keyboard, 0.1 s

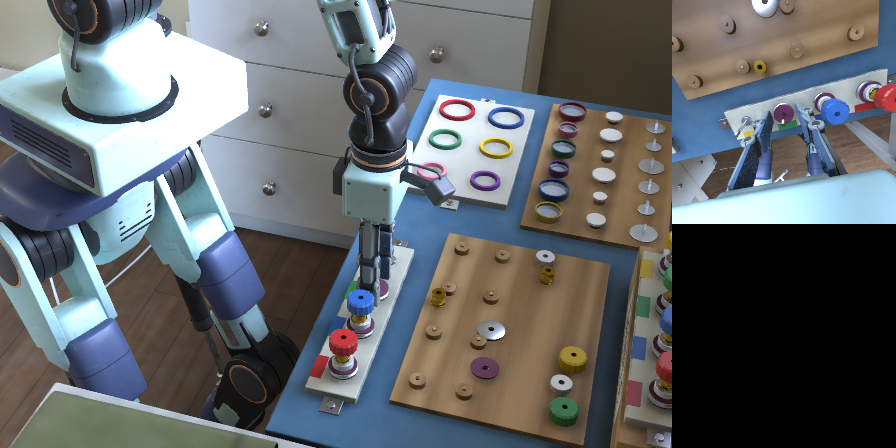R 51 829 942, 1 100 0, -30 0 -95, 41. Base. Camera 873, 0 62 78, 100 0 0

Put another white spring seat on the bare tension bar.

> d1 r4
